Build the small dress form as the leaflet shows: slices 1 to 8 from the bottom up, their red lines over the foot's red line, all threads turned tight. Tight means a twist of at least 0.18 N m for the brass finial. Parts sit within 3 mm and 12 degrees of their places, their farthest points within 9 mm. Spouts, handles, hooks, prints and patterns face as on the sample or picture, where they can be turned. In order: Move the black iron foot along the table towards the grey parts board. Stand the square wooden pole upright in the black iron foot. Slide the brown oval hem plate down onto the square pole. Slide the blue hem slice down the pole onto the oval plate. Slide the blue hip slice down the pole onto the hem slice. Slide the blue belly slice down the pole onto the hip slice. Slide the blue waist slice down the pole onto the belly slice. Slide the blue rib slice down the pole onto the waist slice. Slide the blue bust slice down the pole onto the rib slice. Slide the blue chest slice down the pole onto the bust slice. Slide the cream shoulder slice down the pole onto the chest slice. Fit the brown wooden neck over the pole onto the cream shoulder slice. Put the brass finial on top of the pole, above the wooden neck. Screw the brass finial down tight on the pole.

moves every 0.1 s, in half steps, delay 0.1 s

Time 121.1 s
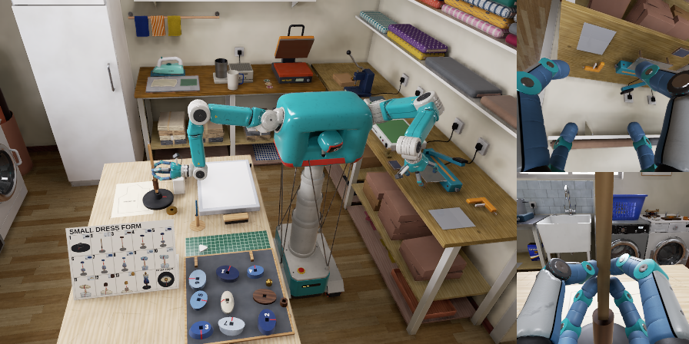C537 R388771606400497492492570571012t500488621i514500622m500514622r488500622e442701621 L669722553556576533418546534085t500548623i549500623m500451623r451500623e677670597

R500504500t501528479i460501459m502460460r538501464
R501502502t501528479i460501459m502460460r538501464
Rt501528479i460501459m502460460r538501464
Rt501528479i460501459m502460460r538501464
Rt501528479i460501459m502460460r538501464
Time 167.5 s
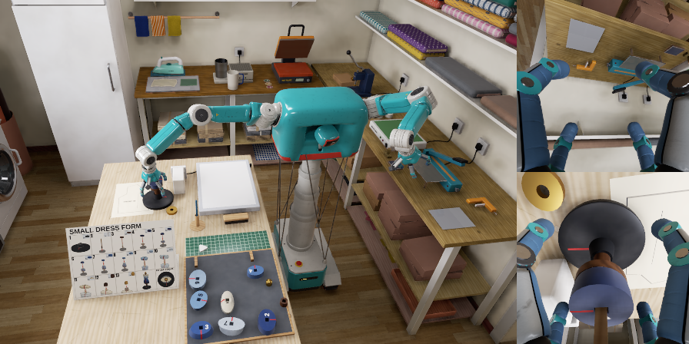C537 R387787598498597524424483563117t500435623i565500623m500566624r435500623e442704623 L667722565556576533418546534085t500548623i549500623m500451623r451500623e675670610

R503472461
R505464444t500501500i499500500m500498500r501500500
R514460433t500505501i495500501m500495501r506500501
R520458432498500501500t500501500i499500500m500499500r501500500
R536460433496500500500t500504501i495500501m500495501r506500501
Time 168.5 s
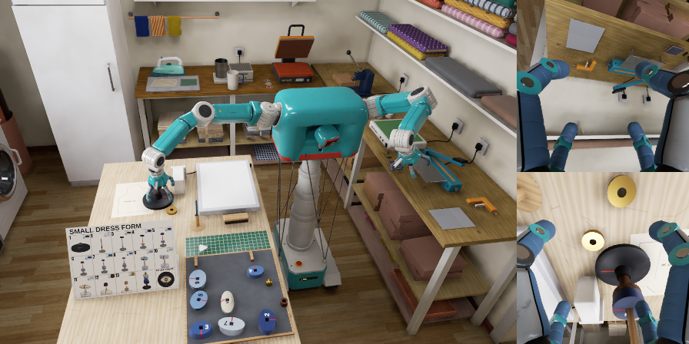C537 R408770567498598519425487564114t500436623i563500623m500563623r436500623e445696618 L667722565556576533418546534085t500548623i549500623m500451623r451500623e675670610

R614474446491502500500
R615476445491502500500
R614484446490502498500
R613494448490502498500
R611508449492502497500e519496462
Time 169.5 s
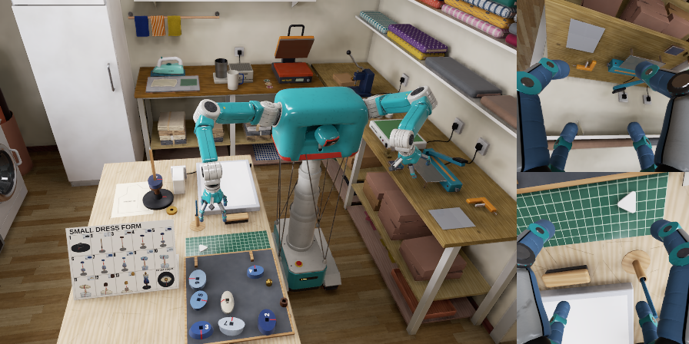C537 R468775538499600502427498568115t500436623i564500623m500564623r436500623e455695601 L667722565556576533418546534085t500548623i549500623m500451623r451500623e675670610

R603556451490502498500
R601554452490502498500e556526434
R598552454491502500500e563524437
R590546457491502500500
R565536470
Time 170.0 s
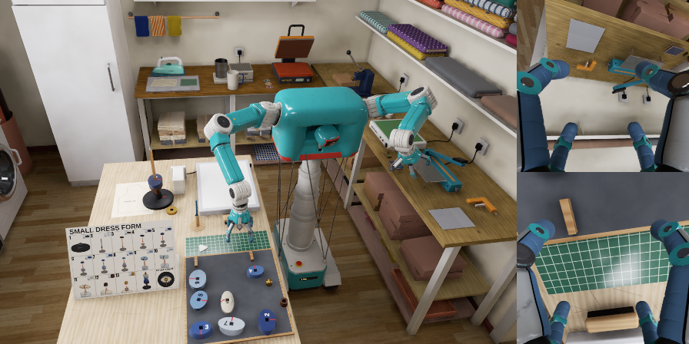C537 R495790525499600494428504569115t500436623i564500623m500564623r436500623e471702584 L667722565556576533418546534085t500548623i549500623m500451623r451500623e675670610

R540520482496500500500
R519508493
hold
hold
hold
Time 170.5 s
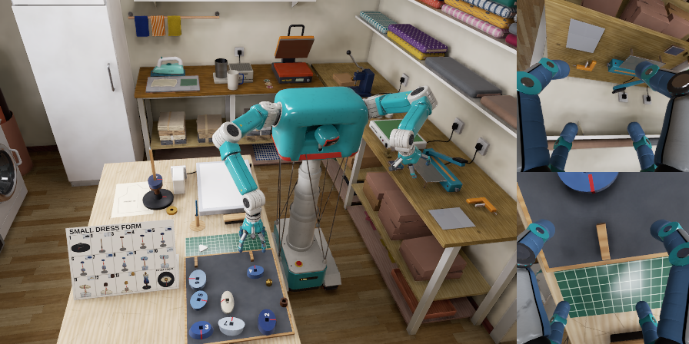C537 R503795521499600491428505569115t500436623i564500623m500564623r436500623e475705581 L667722565556576533418546534085t500548623i549500623m500451623r451500623e675670610

hold
hold
R499496503
hold
R498496501
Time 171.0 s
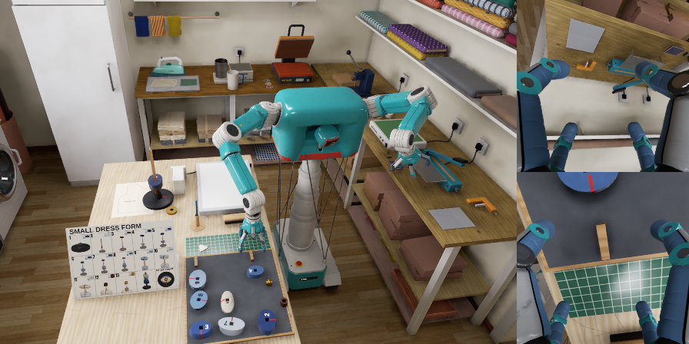C537 R503795521499600491428505569115t500436623i564500623m500564623r436500623e475705581 L667722565556576533418546534085t500548623i549500623m500451623r451500623e675670610

hold
hold
hold
B505500500
B514500500
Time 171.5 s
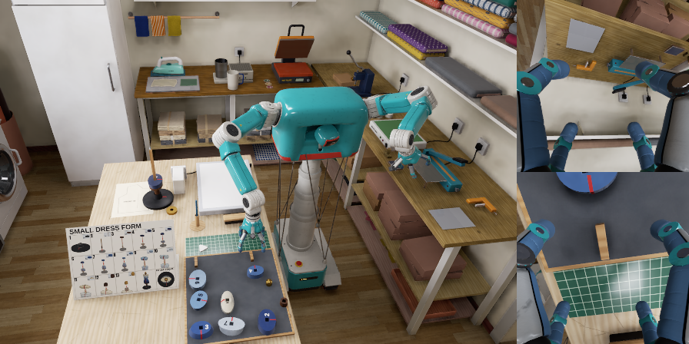C537 R503794521499600491428506569115t500436623i564500623m500564623r436500623e475705581 L667722565556576533418546534085t500548623i549500623m500451623r451500623e675670609

B524500500
B534500500
B543500500
B551500500
B558500500
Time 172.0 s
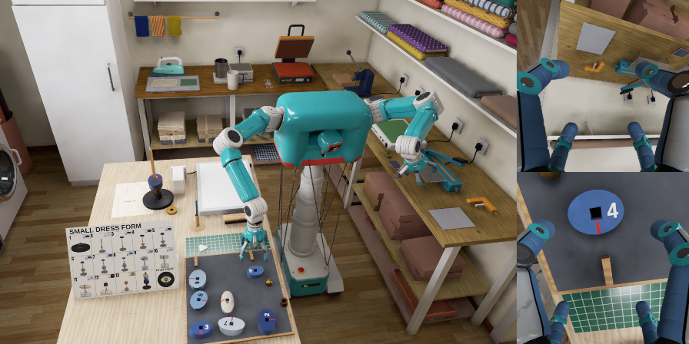C537 R506794504499600491428506569115t500436623i564500623m500564623r436500623e478705561 L670722548556576533418546534085t500548623i549500623m500451623r451500623e679670590

B563500500
B566500500
B569500500
B569500501
B568500501
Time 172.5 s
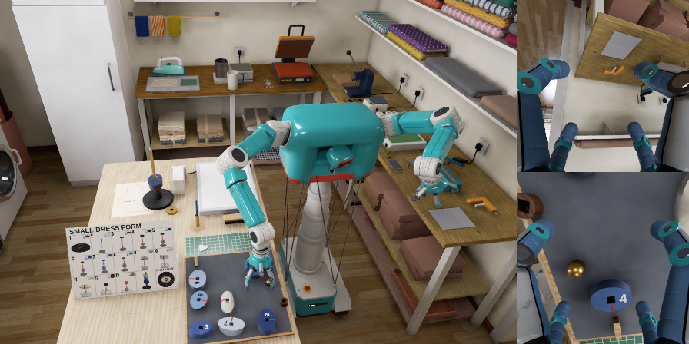C537 R512795469499600491428505569115t500436623i564500623m500564623r436500623e485705526 L676722514556576533418546534085t500548623i549500623m500451623r451500623e685670555

B564500501
B559500500
B553500500
B546500500
B537500500
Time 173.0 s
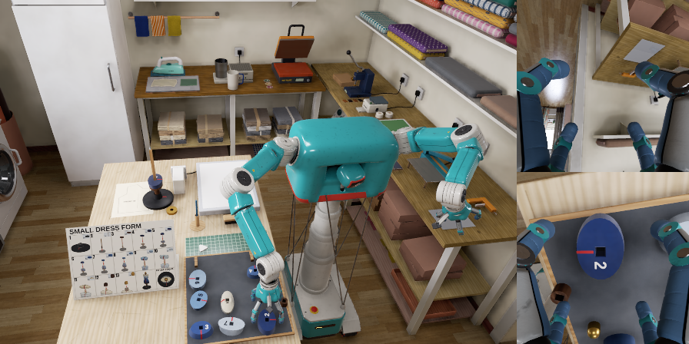C537 R518795438499600491428505569115t500436623i564500623m500564623r436500623e490705497 L682723483556576533418546533085t500548623i549500623m500451623r451500623e690670525

B527500500
B517500500
hold
hold
hold
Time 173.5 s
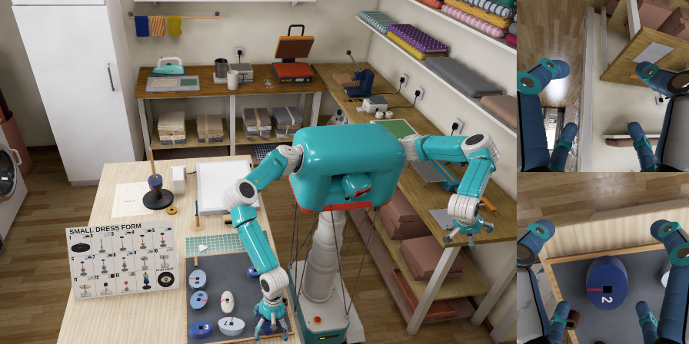C537 R520795428499600491428505569115t500436623i564500623m500564623r436500623e491705489 L684723473556576533418546533085t500548623i549500623m500451623r451500623e692670518

hold
hold
hold
hold
R497506508
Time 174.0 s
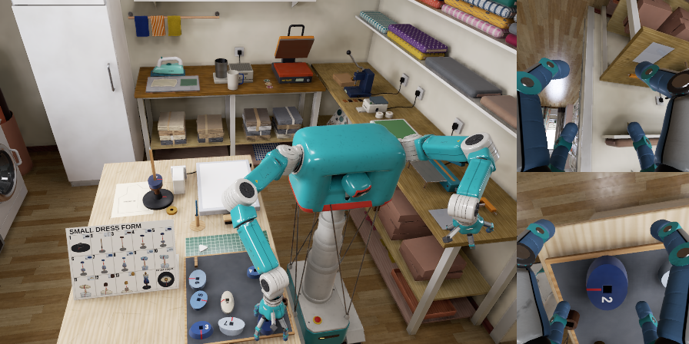C537 R520795428499600491428505569115t500436623i564500623m500564623r436500623e491705489 L684722473556576533418546533085t500548623i549500623m500451623r451500623e692670518

R495520512
R491536518
R490544521
R494546514
R498538505t500505500i495500500m500495500r504500500
